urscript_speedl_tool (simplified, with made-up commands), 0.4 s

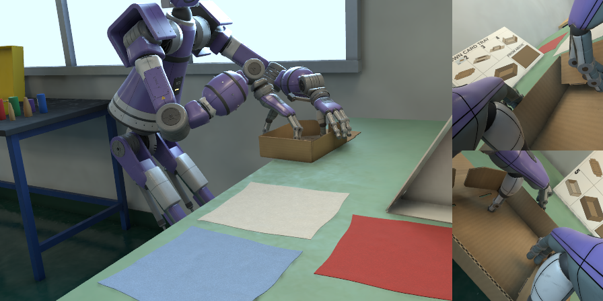R 139 381 1483, -14 99 -5, 90 11 -43, 88, tips 15 -5 124, 21 98 125, 4 99 125, -12 99 121. L 299 395 1492, 9 94 -33, -26 34 90, 96, tips 15 14 122, 21 -106 124, 4 -106 125, -13 -107 121. Base. Camera 1228, -2 27 96, 100 8 0

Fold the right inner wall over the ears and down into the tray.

right: speedl(in_tool([-0.005, -0.002, 0.008, 0.03, -0.01, 0.02]), a=5)
right: rq_move(20)
right: set_thumb([0.000, 0.000, 0.000])
right: set_index([0.000, 0.000, 0.000])
right: set_middle([0.000, 0.000, 0.000])
right: set_ring([0.000, 0.000, 0.000])
left: speedl(in_tool([0.000, 0.000, 0.000, 0.00, 0.00, 0.00]), a=5)
left: rq_move(0)
left: set_thumb([-0.001, 0.005, -0.002])
left: set_index([0.000, 0.000, 0.000])
left: set_middle([0.000, 0.000, 0.000])
left: set_ring([0.000, 0.000, 0.000])
set_base([0.000, 0.000, 0.000])
